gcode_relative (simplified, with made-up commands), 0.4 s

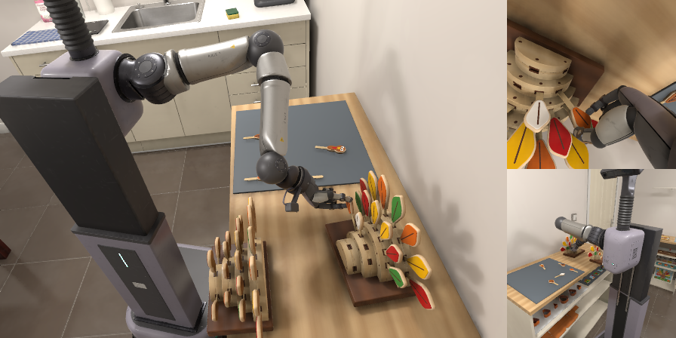R -65 -644 101, 5 -99 -12, 32 13 -94, 15, tips 13 20 104, 13 58 105, 5 37 55, -9 35 49. Base. Camera -621 -622 712, 70 24 -67, 23 -97 -11

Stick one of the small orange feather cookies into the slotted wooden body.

G91 G1 X-0.7 Y0.0 Z-0.2 A-0.3 B-0.4 C0.0 S0.1
